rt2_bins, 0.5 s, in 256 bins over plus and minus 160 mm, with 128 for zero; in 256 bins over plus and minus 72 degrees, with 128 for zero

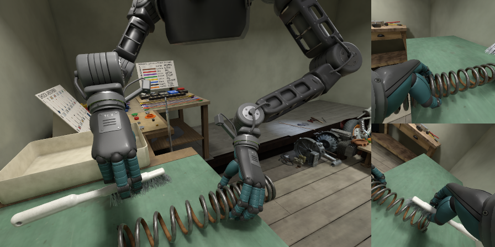R 602 29 973, 0 -1 -100, 73 68 -1, 11, tips 15 33 125, 24 58 125, 5 59 125, -10 43 56. L 476 182 860, 36 -42 -83, -76 -65 -1, 51, tips 14 -14 125, 21 -80 125, 3 -81 125, -13 -79 122. Base. Camera 801 239 1182, -85 -39 -35, -39 92 -7

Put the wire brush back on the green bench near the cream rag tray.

0 105 88 104 128 128 175 255 128 128 128 128 128 128 128 128 128 128 128 128 139 128 128 128 128 97 159 128 128 128 128 128 128 128 128 128 128 128 128 128 128 128
